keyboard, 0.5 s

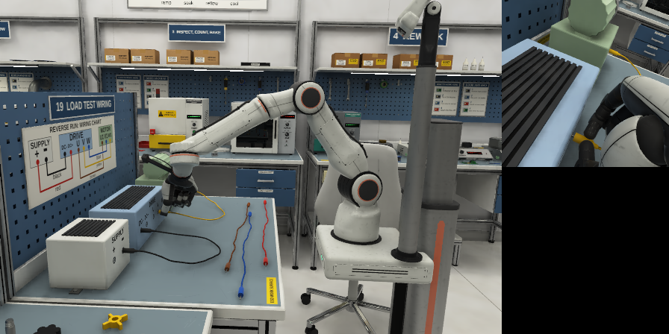R -292 420 1266, -31 95 2, 2 -1 100, 0, tips 24 62 154, 25 87 156, 9 64 89, -14 61 79, -31 60 72. Base. Camera 467, 0 19 98, 100 -2 0

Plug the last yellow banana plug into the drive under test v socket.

> a6 s1
